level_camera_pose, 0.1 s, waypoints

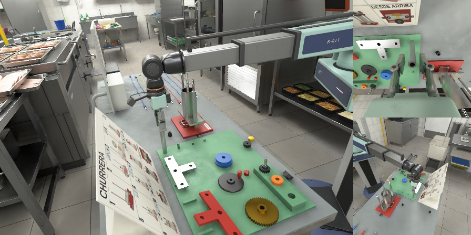R -100 425 710, 0 100 0, -33 0 94, 36. Base. Camera 568, -5 49 87, 100 9 0
R475606427500600500467500594036 B500500500

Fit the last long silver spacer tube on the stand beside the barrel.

R475606427500600500467500594000
